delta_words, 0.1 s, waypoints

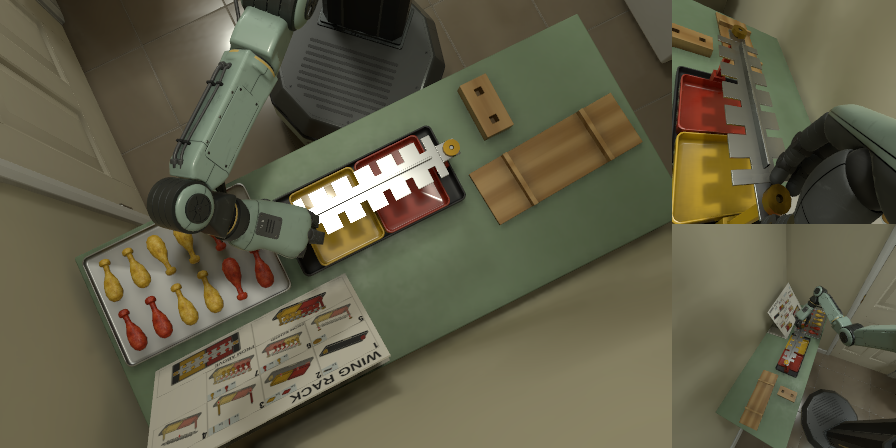R -96 1012 113, -1 100 0, 98 1 -19, 30, tips 19 31 149, 30 80 150, 8 81 150, -14 48 80. Base. Camera 2028, -1 99 12, 100 1 0

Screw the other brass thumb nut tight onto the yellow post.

R down 1 away 1 cw 2 close 21t501506500i500493500m500495500r500500500 B500500500
